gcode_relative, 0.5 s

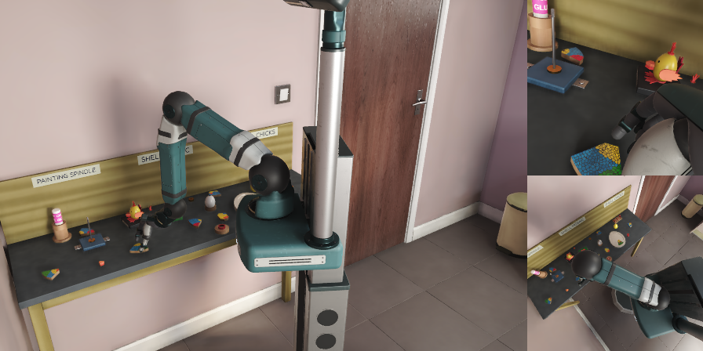R 507 -266 27, 45 19 -87, 39 -92 0, 38, tips 15 11 125, 15 83 125, 6 43 74. Base. Camera 155 1131 924, -6 -91 -42, -100 7 0

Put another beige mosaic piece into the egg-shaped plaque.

G91 G1 X1.0 Y0.2 Z-10.6 A0.0 B0.0 C0.0 S37.7
